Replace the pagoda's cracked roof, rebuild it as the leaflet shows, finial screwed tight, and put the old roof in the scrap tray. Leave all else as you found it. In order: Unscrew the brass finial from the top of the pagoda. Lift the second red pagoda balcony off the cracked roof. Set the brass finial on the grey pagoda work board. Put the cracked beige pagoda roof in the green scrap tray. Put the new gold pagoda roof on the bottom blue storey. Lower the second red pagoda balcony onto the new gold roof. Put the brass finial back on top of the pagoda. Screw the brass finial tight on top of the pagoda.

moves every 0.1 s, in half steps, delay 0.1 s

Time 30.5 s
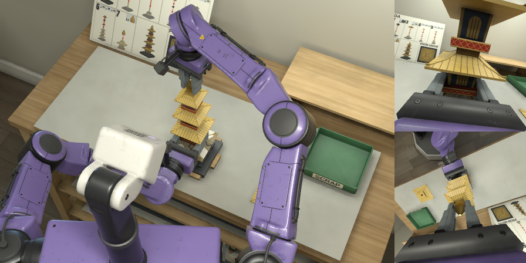C554 R491778484500600500410500543025e542728418 L493830489545500589589500455057e404777434

hold
hold
hold
hold
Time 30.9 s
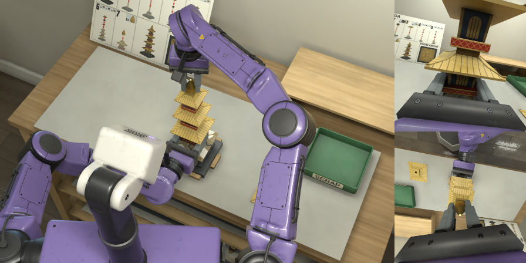C554 R491778484500600500401500511025e542728418 L493830489545500589589500455057e404777434

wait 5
R500498500502542500511
R500498500502586500500
R500498500500624500500
R500500500500634500500
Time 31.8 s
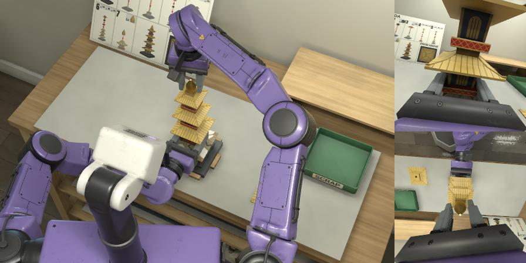C554 R491778484500600501407500538036e542728418 L493830489545500589589500455057e404777434

R500500500500636500500
R500500500500636500500
R500500500500636502500
R500500500500638502500
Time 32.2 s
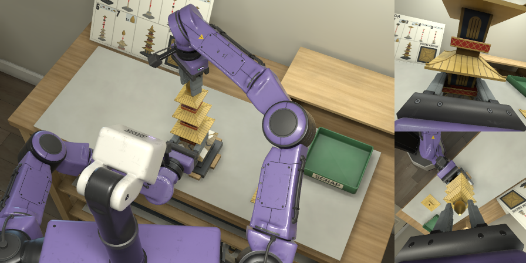C554 R491778484500600500461500592036e542728418 L493830489545500589589500455057e404777434

R502500500500638502500
R502500500500638500500
R500500500500636500500
R500500500500636500500
